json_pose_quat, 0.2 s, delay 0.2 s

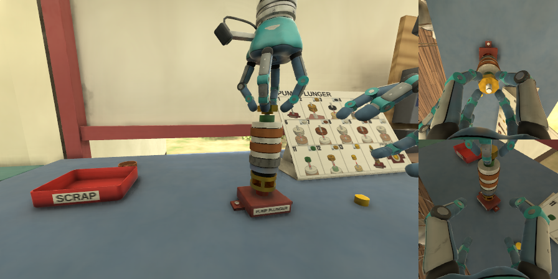R 399 -187 151, 27 72 -64, 51 -67 -54, 96, tips 0 -55 123, 55 0 123, 0 55 123, -55 0 123. L 449 -55 195, 1 1 -100, 43 90 1, 38, tips 0 25 122, 23 0 123, 0 -26 123, -26 0 122. Base. Head 8 10. Camera 170 13 178, 98 14 -17, 14 -99 0
{"right": {"position": [0.399, -0.187, 0.151], "rotation": [0.356, -0.885, -0.194, -0.230], "gripper": 0.096, "thumb": [0.000, -0.055, 0.123], "index": [0.055, 0.000, 0.123], "middle": [0.000, 0.055, 0.123], "ring": [-0.055, 0.000, 0.123]}, "left": {"position": [0.449, -0.055, 0.195], "rotation": [0.003, 0.220, 0.976, 0.005], "gripper": 0.038, "thumb": [0.000, 0.025, 0.122], "index": [0.023, 0.000, 0.123], "middle": [0.000, -0.026, 0.123], "ring": [-0.026, 0.000, 0.122]}, "base": [0.000, 0.000, 0.000], "head": [0.140, 0.167]}

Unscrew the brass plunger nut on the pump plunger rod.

{"right": {"thumb": [0.000, -0.054, 0.123]}, "left": {"rotation": [0.004, 0.601, 0.799, 0.006], "gripper": 0.040, "thumb": [0.000, 0.026, 0.123], "index": [0.028, 0.000, 0.123], "middle": [0.000, -0.027, 0.122], "ring": [-0.027, 0.000, 0.122]}}
